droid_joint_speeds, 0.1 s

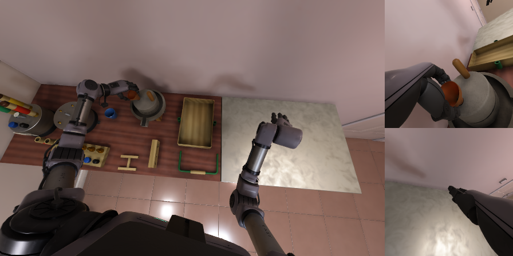R joints 11 0 111 -18 -89 25, 504 -320 1088, 0 0 -100, 87 -49 0, 29, tips 55 104 74, 30 143 97, 5 154 102, -20 143 101, -44 120 89. L joints 13 46 79 86 -62 -57, 535 474 1045, 21 -16 -96, -74 62 -27, 56, tips 15 -11 124, 24 -81 125, 5 -82 125, -13 -75 122, -34 -75 109. Torso joints 718. Base. Camera 210 13 1722, 30 8 -95, 26 -97 0

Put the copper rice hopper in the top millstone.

[0.01, 0.01, 0.00, 0.01, 0.00, 0.00, 0.70, 0.000, 0.000, 0.000, 0.000, 0.000, 0.000, 0.000, 0.000, 0.000, 0.000, 0.000, 0.000, 0.000, 0.000, 0.000, 0.16, -0.17, 0.07, -0.61, -0.31, 0.35, 0.58, 0.000, 0.000, 0.000, 0.000, 0.000, 0.000, 0.000, 0.000, 0.000, 0.000, 0.000, 0.000, 0.000, 0.000, 0.000, 0.000, 0.000, 0.000, 0.00]
